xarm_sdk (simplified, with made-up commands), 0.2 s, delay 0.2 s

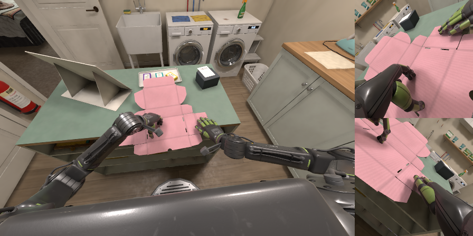R 350 -189 823, 14 3 -99, 98 16 15, 30, tips 55 104 74, 27 143 97, 6 155 100, -17 145 97, -40 122 85. L 405 69 867, -2 -1 -100, -89 46 1, 68, tips 15 -4 125, 24 -89 125, 6 -86 124, -10 -40 66, -21 -39 59. Base. Head -6 55. Camera 91 -8 1402, 57 -6 -82, -11 -99 0
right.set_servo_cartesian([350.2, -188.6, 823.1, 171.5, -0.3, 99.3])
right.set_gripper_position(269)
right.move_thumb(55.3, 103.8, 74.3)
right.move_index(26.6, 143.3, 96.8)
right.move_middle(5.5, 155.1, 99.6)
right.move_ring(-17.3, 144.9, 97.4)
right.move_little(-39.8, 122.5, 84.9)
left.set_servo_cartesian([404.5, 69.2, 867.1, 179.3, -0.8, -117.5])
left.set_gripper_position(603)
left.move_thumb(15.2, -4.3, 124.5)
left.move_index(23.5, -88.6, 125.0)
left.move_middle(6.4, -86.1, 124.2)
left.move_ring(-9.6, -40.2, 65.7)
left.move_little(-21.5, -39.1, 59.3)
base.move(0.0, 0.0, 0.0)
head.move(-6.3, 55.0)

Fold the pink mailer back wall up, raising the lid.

right.set_servo_cartesian([341.6, -190.0, 818.8, 173.7, -0.3, 98.0])
right.set_gripper_position(138)
right.move_thumb(55.3, 103.8, 74.2)
right.move_index(26.0, 141.9, 98.3)
right.move_middle(3.2, 143.9, 111.7)
right.move_ring(-17.7, 142.6, 100.1)
right.move_little(-39.9, 122.6, 84.8)
left.set_servo_cartesian([402.3, 68.1, 861.0, 178.1, -1.0, -118.5])
left.set_gripper_position(644)
left.move_thumb(15.4, -4.3, 124.6)
left.move_index(24.4, -89.8, 126.0)
left.move_middle(6.5, -94.6, 126.7)
left.move_ring(-9.7, -40.2, 65.0)
left.move_little(-21.3, -39.1, 59.4)
base.move(0.1, 0.0, 0.0)
